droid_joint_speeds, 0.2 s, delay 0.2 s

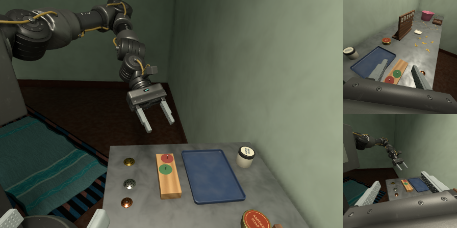R joints 70 33 -61 93 -42 45 -135, 514 -19 1096, -30 95 -7, 90 31 31, 110. L joints 50 97 -72 142 -10 -21 -101, 438 363 976, 77 -39 -50, -50 -86 -11, 65. Torso joints 686. Camera 674 -83 1339, -35 77 -54, 88 47 10

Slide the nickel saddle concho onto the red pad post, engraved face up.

[0.00, 0.00, 0.00, 0.00, 0.00, 0.00, 0.00, 0.00, -0.09, -0.53, -0.04, -0.18, -0.48, 0.07, -0.16, 0.46, 0.000]
